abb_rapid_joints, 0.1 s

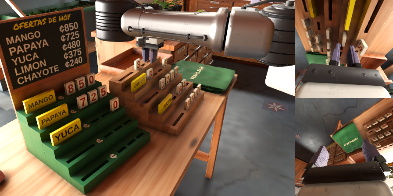R joints 122 63 -96 129 -65 98 -113, 359 -269 428, 0 0 -100, 0 100 0, 94. L joints 90 33 -97 93 89 -83 -7, 559 145 218, 0 0 -100, 92 39 0, 22. Torso joints 463. Camera -179 747 573, 68 -54 -49, -62 -78 1
T_ROB_R: MoveAbsJ [122.1,63.0,-96.3,129.3,-64.5,98.0,-112.7], vmax, fine, tool0;
T_ROB_R: g_MoveTo 94.0;
T_ROB_L: MoveAbsJ [89.6,32.5,-97.4,92.8,89.1,-82.5,-6.5], vmax, fine, tool0;
T_ROB_L: g_MoveTo 21.9;
Set_torso [462.8];

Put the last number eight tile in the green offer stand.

T_ROB_L: MoveAbsJ [88.5,32.4,-97.7,92.6,88.2,-81.7,-6.5], vmax, fine, tool0;
